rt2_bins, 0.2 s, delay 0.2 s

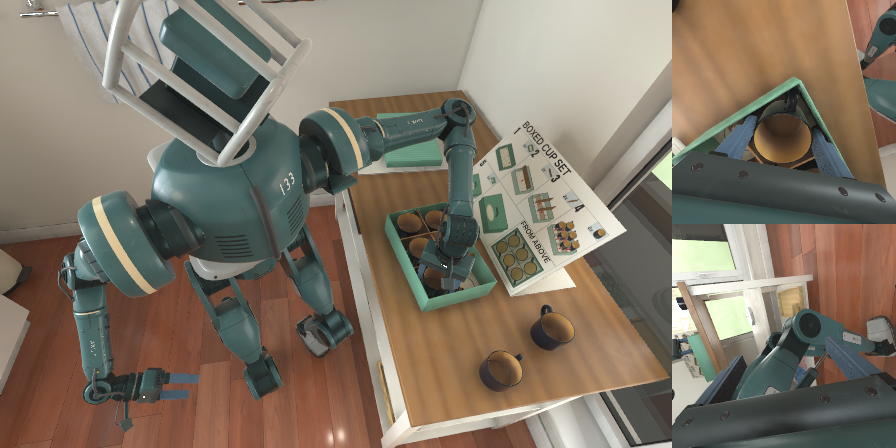R 105 -315 608, 40 77 -50, -17 -47 -86, 110. L 324 342 845, 0 -1 -100, -90 -43 0, 74. Base. Camera 524 -115 1616, -51 36 -78, 58 82 0

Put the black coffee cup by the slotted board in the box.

0 128 128 128 128 128 128 0 128 128 128 127 126 128 48 128 128 128
